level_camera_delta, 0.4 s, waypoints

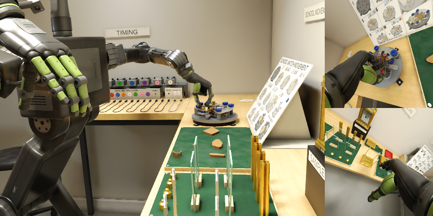R -178 90 472, 0 100 0, 93 0 -36, 96, tips 15 -12 123, 21 106 124, 4 106 125, -13 107 122, -28 104 102. L 161 269 1277, 1 100 0, -97 1 -26, 19, tips 15 -30 125, 23 -64 126, 7 -64 126, -10 -41 62, -22 -40 56. Base. Camera 344, -1 21 98, 100 5 0

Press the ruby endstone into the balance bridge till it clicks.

R500500500 L493496503500500501501t500500500i500500500m500500500r500500503l501501504 B500500499
